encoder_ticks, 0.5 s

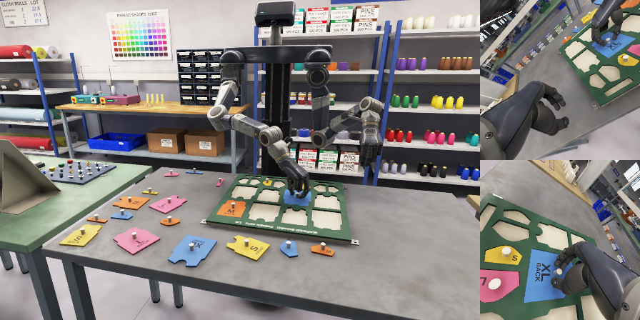R joints -8 58 -70 50 62 -46 -15, 527 172 35, 0 1 -100, 42 91 1, 22, tips 15 28 125, 24 65 125, 6 66 125, -10 41 66, -22 39 60. L joints 90 12 -37 115 36 -97 -39, 342 421 118, 0 0 -100, -100 0 0, 21, tips 15 -28 125, 23 -65 125, 6 -65 125, -10 -41 66, -21 -39 60. Torso joints 666. Base. Camera 1535 224 513, -91 -25 -33, -26 97 -1
1954,2704,1246,2612,2759,1528,1877,22,15,28,125,24,65,125,6,66,125,-10,41,66,-22,39,60,3071,2189,1629,3355,2457,944,1609,21,15,-28,125,23,-65,125,6,-65,125,-10,-41,66,-21,-39,60,666,0,0,2048

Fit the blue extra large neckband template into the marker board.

2138,2696,1219,2811,2833,1406,1750,28,15,26,125,24,67,125,6,67,125,-10,41,66,-21,39,59,3070,2190,1629,3356,2457,943,1611,21,15,-29,124,23,-64,125,6,-64,125,-10,-41,66,-21,-39,59,665,0,0,2048
